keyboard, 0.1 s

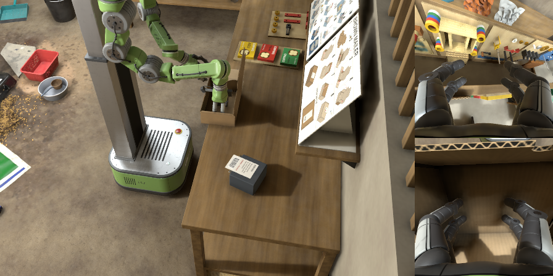R 9 1468 1423, 1 100 0, 20 0 98, 72, tips 19 -44 146, 18 44 147, -18 43 146, -18 -43 147. L -62 1526 1770, 69 71 17, -16 -8 98, 70, tips 18 43 145, 18 -43 145, -18 -43 145, -18 43 145. Base. Camera 2286, -3 76 65, 100 4 0

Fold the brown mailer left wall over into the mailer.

L> d11 f1 s2 k1 x1
